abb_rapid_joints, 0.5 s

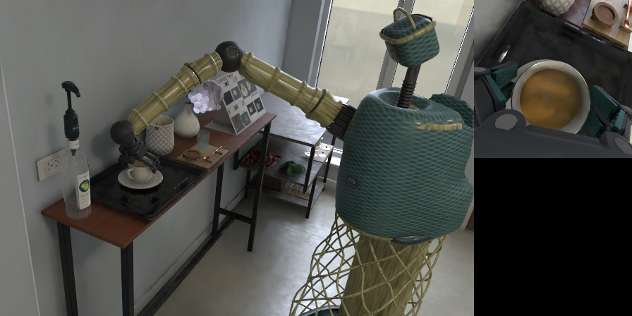R joints 121 31 20 73 120 87 151, 792 -529 1069, -42 -40 -82, -70 71 1, 112. Torso joints 748. Base. Camera 1236 905 1878, -47 -76 -45, -87 48 10
MoveAbsJ [121.3,31.0,20.0,73.3,120.1,86.9,150.8], vmax, fine, tool0;
g_MoveTo 111.9;
Set_torso [747.6];
Set_base [0.0,0.0,0.0];

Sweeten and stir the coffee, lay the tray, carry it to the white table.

MoveAbsJ [121.6,31.5,19.8,73.9,119.9,86.5,150.9], vmax, fine, tool0;
g_MoveTo 71.9;
Set_base [-0.3,0.0,0.0];
